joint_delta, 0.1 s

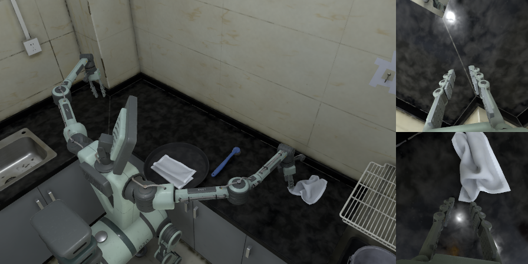R joints 89 48 -94 46 83 -75 -138, 709 -531 774, 18 -16 -97, -66 -75 0, 40. L joints 119 70 -121 43 -74 98 -169, 486 689 884, 1 -14 -99, -64 76 -11, 37. Torso joints 285. Camera -326 -827 2027, 56 48 -68, 65 -76 -1

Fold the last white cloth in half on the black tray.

R478478506453503521476500 L500499500499500500499500
